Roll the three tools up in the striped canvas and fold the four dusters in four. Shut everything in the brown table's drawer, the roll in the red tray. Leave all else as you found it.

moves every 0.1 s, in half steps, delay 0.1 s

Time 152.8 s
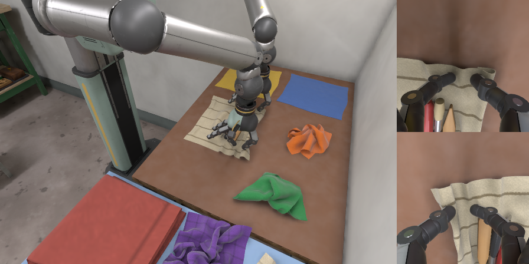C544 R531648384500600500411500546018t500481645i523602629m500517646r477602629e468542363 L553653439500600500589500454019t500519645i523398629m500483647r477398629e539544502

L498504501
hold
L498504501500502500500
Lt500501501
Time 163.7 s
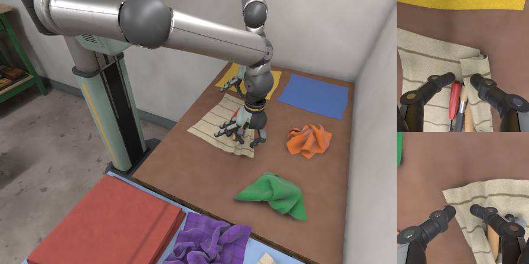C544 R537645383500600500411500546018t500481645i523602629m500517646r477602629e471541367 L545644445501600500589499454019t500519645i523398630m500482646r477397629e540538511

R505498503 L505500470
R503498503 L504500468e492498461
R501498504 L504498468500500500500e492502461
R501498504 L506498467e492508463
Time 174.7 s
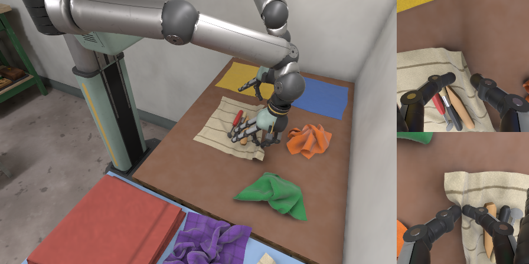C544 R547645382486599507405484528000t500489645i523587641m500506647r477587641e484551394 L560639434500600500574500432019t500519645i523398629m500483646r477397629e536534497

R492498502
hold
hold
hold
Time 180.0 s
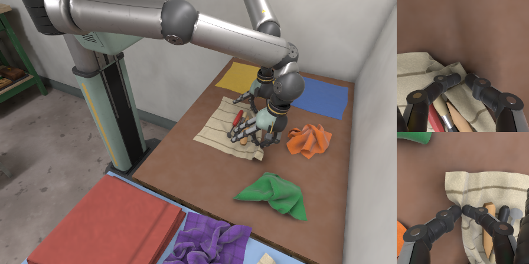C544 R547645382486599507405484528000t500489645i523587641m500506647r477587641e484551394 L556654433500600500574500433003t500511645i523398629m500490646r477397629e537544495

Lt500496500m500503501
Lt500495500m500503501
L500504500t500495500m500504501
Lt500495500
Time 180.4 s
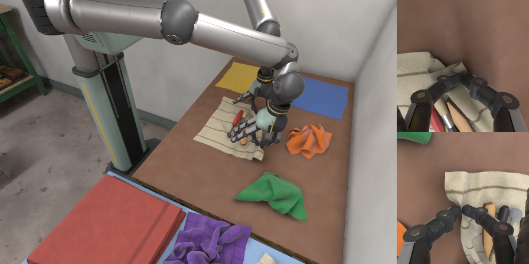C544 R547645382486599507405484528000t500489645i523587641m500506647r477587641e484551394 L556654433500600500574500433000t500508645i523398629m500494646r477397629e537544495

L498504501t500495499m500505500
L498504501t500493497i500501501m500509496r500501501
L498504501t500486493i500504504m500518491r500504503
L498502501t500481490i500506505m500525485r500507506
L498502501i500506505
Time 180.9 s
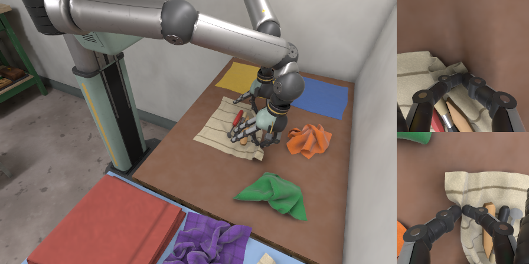C544 R547645382486599507405484528000t500489645i523587641m500506647r477587641e484551394 L556653433500600500574500433000t500506646i523400631m500494647r477400631e537544495

Li500506505r500506505
Li500506505m500525486r500506505
Li500507505r500507505
hold
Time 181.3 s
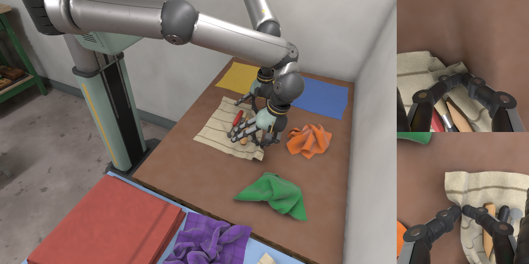C544 R547645382486599507405484528000t500489645i523587641m500506647r477587641e484551394 L556653433500600500574500433000t500506646i523407637m500494647r477407637e537544495

L498504501
Li500503502r500503502
L498502501i500504502r500503502
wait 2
Li500504502
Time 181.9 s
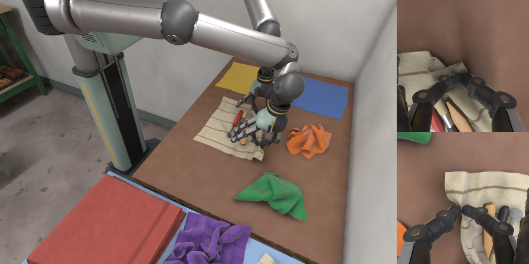C544 R547645382486599507405484528000t500489645i523587641m500506647r477587641e484551394 L556653433500600500574500433000t500506646i523415642m500494647r477413641e537544495

L498504501i500504502
Li500505502
hold
Li500503501
Li500503501
hold
L500502500
R494498502500502500500 L502498499
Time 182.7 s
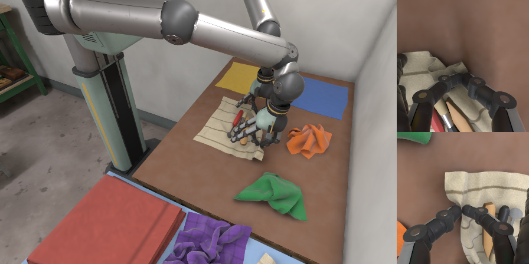C544 R547645382486599507405484528000t500489645i523587641m500506647r477587641e484551394 L556654433500600500574499433000t500506646i523422645m500494647r477413641e537544495

R494496502 L504490501500498500500
R493492504500504500500 L506482500500496500500
R491490504499506498500 L508478498500494500500
R491490504499506498500 L508476498500494500500
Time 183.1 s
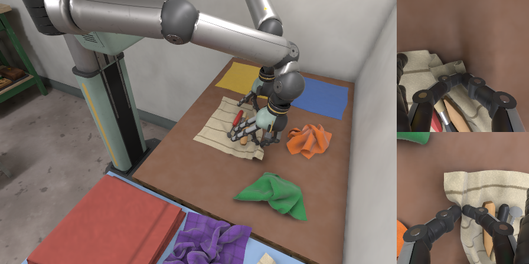C544 R547644383486599507406484530000t500489645i523587641m500506647r477587641e484551394 L557651432500600500575500434000t500506646i523422645m500494647r477413641e537543495

R489492505499504498500 L508478498501494502500
R491492506499504498500 L508478498502494501500
R491492504499504498500 L505480497503494503500
R489490505499504498500 L505480495503494503500t500494497i500496499m500511496r500498499
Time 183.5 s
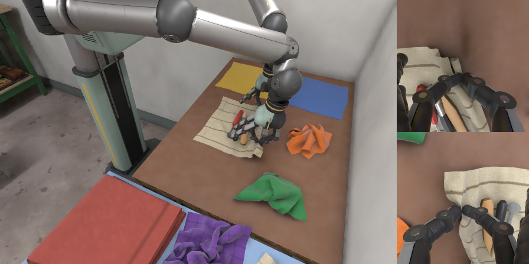C544 R546643383488599507407486534000t500489645i523587641m500506647r477587641e483548390 L559647432499600501578501438000t500506646i523422645m500494647r477413641e536541494

R489490505498504499500 L505482497503494503500t500495497i500495498m500509496r500497498
R489492505 L503482497501494504500t500499498i500493497m500505498r500496497
R489492507499502498500 L503484497502494506500t500500499i500489494m500502499r500493494
R489490505499504498500 L503486497503494505500t500498498i500487492m500503498r500490493
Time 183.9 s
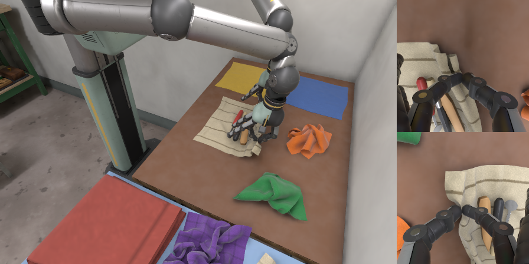C544 R545641384489599506407487536000t500489645i523587641m500506647r477587641e481545386 L561643431495600502581505441000t500508646i523417643m500494647r477412641e535540492

R491492504 L501488498503494503500t500497498m500505498
R491494504499502498500 L500490500502496501500t500496498i500496497r500493495
R493494504 L501492502502498501500i500501500m500506498r500497497
Lr500499499
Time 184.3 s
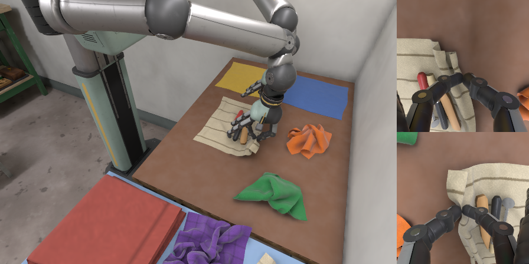C544 R544639385490599506408489538000t500489645i523587641m500506647r477587641e479543382 L562641430493600504583508444000t500508645i523406636m500494647r477404635e534540489

Li500502501
Lt500497498i500501501m500505497r500503502
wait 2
Lm500504498r500503502
R496500501 L496500501
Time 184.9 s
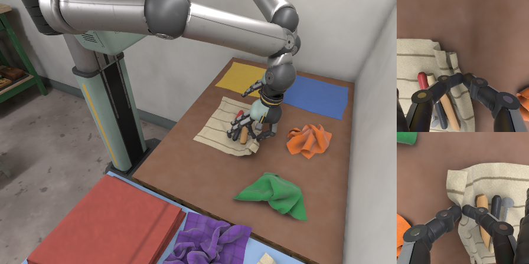C544 R544639385490599506408489538000t500489645i523587641m500506647r477587641e479542382 L562641430492600504583509445000t500508645i523409638m500494646r477407637e534539488

R498500501
hold
L497498503
Lt500498499
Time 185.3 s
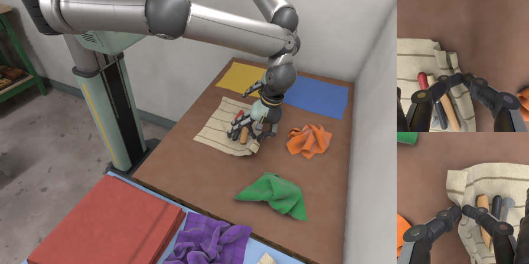C544 R544640385490599506408489538000t500489645i523587641m500506647r477587641e479543382 L562641430492600504583509445000t500508645i523409638m500494646r477409638e534540488

hold
L496498499
L496500499498504499500
L495504497497508497500
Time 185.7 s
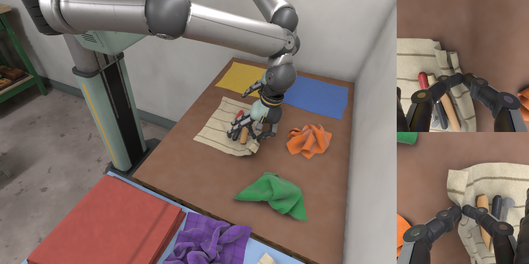C544 R544640385490599506408489538000t500489645i523587641m500506647r477587641e479543382 L561641430492600504583509444000t500508645i523409638m500494646r477409638e534540488

L495506495497510497500
L493506496497510497500
L493506496499510496500m500503498
L493508496499512496500
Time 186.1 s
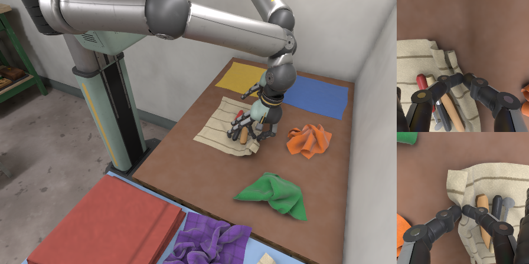C544 R544640385490599506408489538000t500489645i523587641m500506647r477587641e479543382 L561643429495600503578505438000t500508645i523409638m500494646r477409638e534540489

L492508494497512497500m500503499
L493508496497510497500
L493508496497510497500
L493510496497512497500
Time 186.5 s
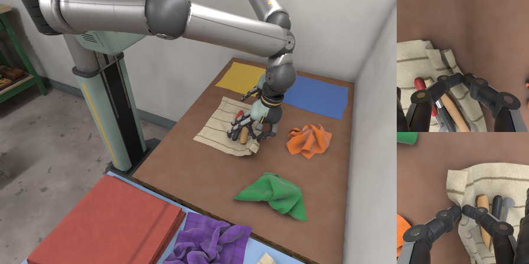C544 R544640385490599506408489538000t500489645i523587641m500506647r477587641e479543382 L560645428498600501573502432000t500508645i523409638m500494646r477409638e534540489

L492510494497512497500
L490508494499510498500
L490508494499512498500
L490510494500512500500
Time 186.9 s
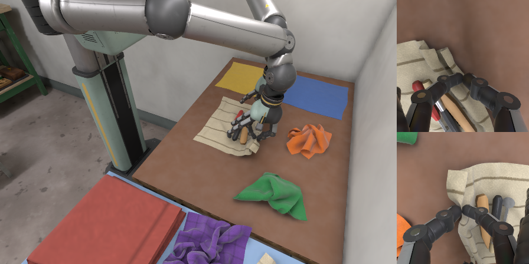C544 R544640385490599506408489538000t500489645i523587641m500506647r477587641e479543382 L558647426500600500567500425000t500508645i523409638m500494646r477409638e534541489

L488510495500512500500
L486512495500512500500
L485514498500512500500
L486514502500508500500t500494498m500507497
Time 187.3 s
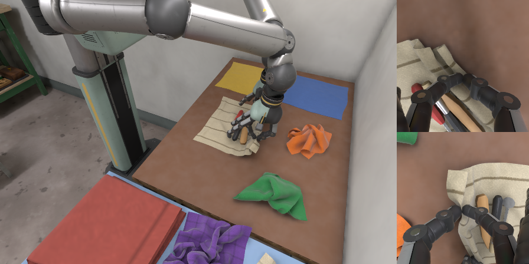C544 R544640385490599506408489538000t500489645i523587641m500506647r477587641e479543382 L556650425500600500559500419000t500508645i523409638m500494646r477409638e534542487

L488512503500504500500t500487495i500501501m500516492r500501501
L495508503t500482492i500505503m500524487r500505503
Li500507504r500506504
Lr500506504
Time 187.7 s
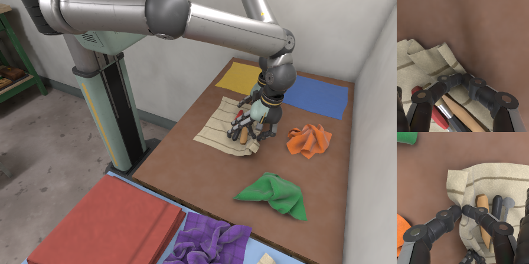C544 R544640385490599506408489538000t500489645i523587641m500506647r477587641e479543382 L555653425500600500557501418000t500506644i523411639m500494646r477411639e534543487

Lt500484492i500507504r500506503
Li500506503m500525486
Li500506503
Lt500483492m500526486r500504502
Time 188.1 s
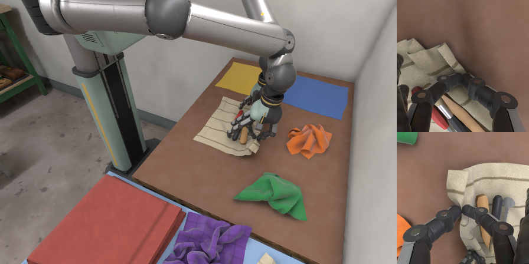C544 R544640385490599506408489538000t500489645i523587641m500506647r477587641e479543382 L555653425500600500557501418000t500505644i523419644m500494646r477418643e534543487

Lr500504502
hold
Li500501500
hold
hold
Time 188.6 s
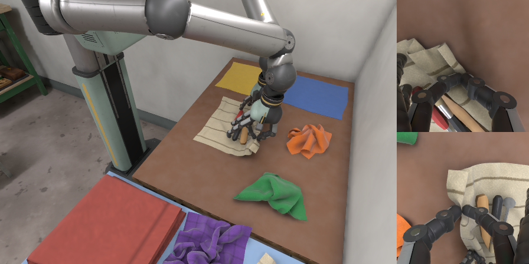C544 R544640385490599506408489538000t500489645i523587641m500506647r477587641e479543382 L555653425500600500557501418000t500505645i523422645m500493647r477421645e534543487

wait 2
L498500501
L498502501
L499504502
Lt500486493m500524488r500501500
